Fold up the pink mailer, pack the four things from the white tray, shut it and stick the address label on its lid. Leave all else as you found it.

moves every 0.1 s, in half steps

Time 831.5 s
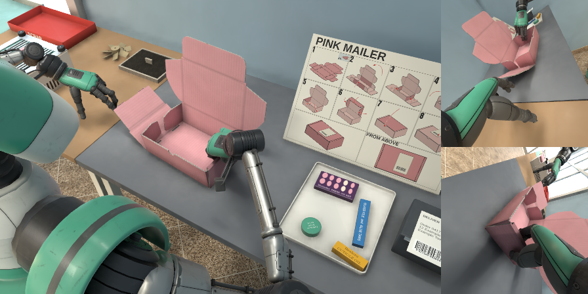C546 R498685416528589535418504556008t515546623i524570624m506568623r490543556l478542551e518663309 L398680466514599499401514507089t532499626i524394624m506397625r490458573l476459572e311621412

Lt480522497i500501500m500495501l506505484
Lt489508497i500498499m500498500r500501496l502500492
L509498504498504498500t494497500i501500499m500503500
L561488524496526481500t496492501i501502500m500505500
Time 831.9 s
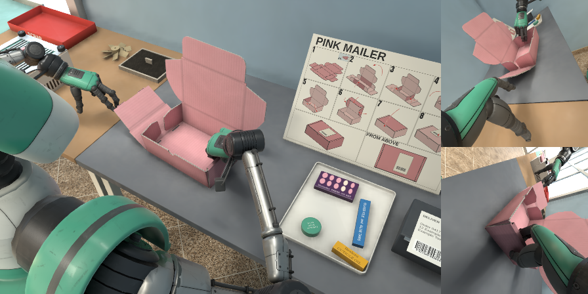C546 R498685416529589535418504556008t515546623i524570624m506568623r490543556l478542551e518663309 L400679467516599498402516509096t516510623i523400626m506396625r490460567l479461560e311621413

L613476538494546466500m500505500l500500499
R502504500t503521489i499490498m500491497 L623462518495546473500i500499499m500505500
Rt502517492i499493499m500493498 L599450485496536487500i500497498m500505500
Rt502521490i499492499m500492498 L579456462500530500500i500496498m500505500e558488536
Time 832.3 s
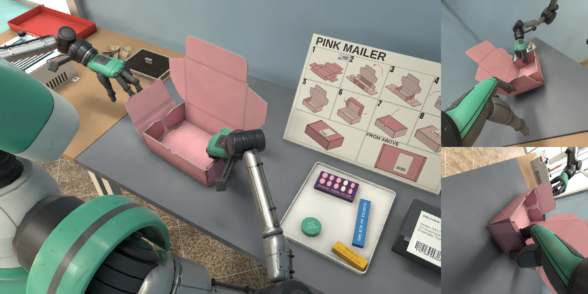C546 R498685416529589535418504556007t515546623i524569624m506567623r490543556l478542551e519663309 L423671468529595487413532537084t515502626i523405627m506403625r490460566l478461560e329622428

Rt502523488i499491498m499491497 L566460464503528507500i500491497m500505500
Rt503525488i499490498 L563470468506526509500t499500499m500505500
Ri499489497m500489496 L564478466508524512500t500497500m500505500
L565484462508516512500t500496500m500505500
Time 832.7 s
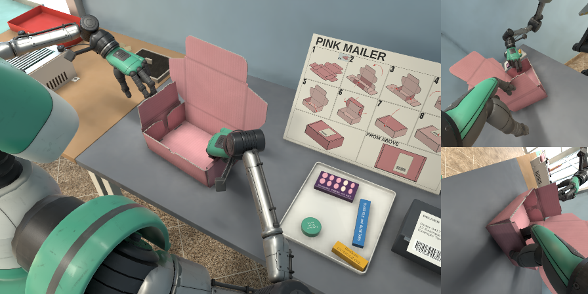C546 R498685416529589535418504556006t515546623i524569624m506566623r490543556l478542551e518663309 L436665460520597487419524554081t515501625i523401626m506409625r490460566l478461560e340619433

Rt503525487 L561492457508510512500t500496500m500505500e544482515
L557504458508504512500t500497499m500505500e538484512
L553512459508500512500t500496499m500505500e533486508
L546526464508500514500t500496500m500505500e535494509
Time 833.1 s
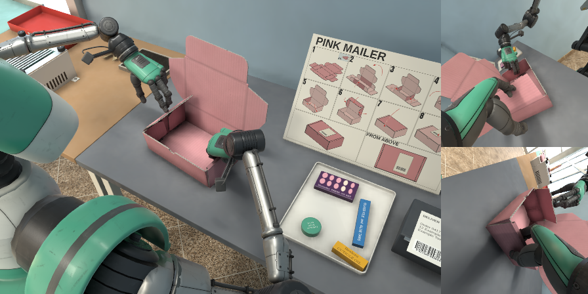C546 R498685416529589535418504556005t515546623i524568624m507566623r490543556l478542551e518663309 L447666452511599492419513557072t515496624i523403627m506415625r490460566l478461560e349616436

L538536471509500514500t500494500m500505500e533492506
L529544479509500514500t500494500m500505500
L517544487510500512500m500505500
L507548495507500507500t500495500m500505500
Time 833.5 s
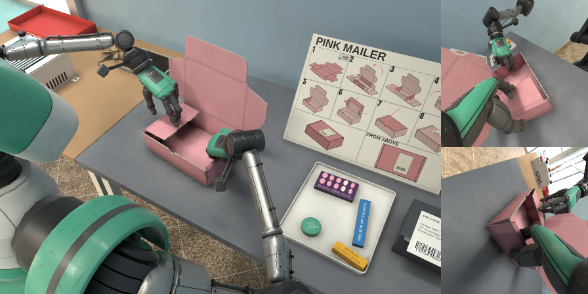C546 R498685416529589535418504556005t515546623i524568624m507565623r490544556l478542551e518663309 L452675448501600498419502558064t515490624i523401626m506421625r490460566l478461560e356615437

L500548500505500505500t500495500m500505500
L493546507m500504501
L488538510t500496501m500504501
L491526513t500497501m500499501
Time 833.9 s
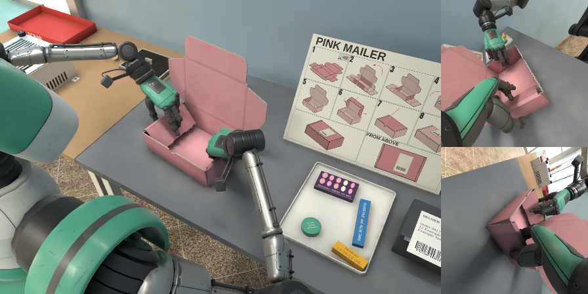C546 R498685416529589535418504556005t515546623i524567624m507565623r490544556l478542551e518663309 L451682449500600500419500558058t515486624i523400626m506425625r490460566l478461560e356619437

L497516514502502500500t500497500
L500506508509504496500t500497500
L498502502518502493500t500497500e478488496
L496500497522500490500t499497500
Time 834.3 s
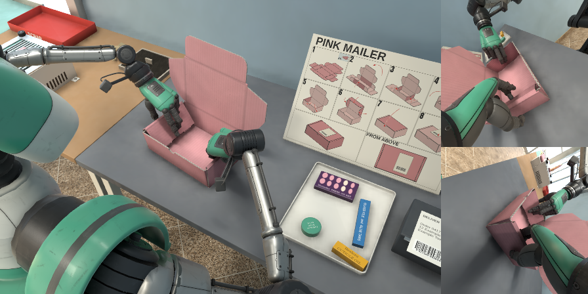C546 R498685416529589535418505556004t515547623i524567624m507565623r490544556l478542551e518663309 L451684451503600508419498559056t516482625i523400626m506422626r490460566l478461560e355619437

L496500497522500490500t499497500
L496502497522500490500t500497500
L496504497522500492500t500497500
L496504497520500492500t500497500
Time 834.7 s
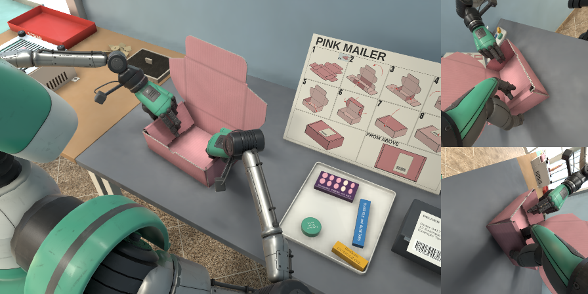C546 R498685416529589535418505556004t515547623i524567624m507565623r490544556l478542551e518663309 L450684450511597524419494559052t515479625i523400626m506422626r490460566l478461560e349617436

L496504497518502491500t500497500
L498504500518502493500t500497500
L498504500515500497500t500497500
L498504500515500497500t500497500e492490498
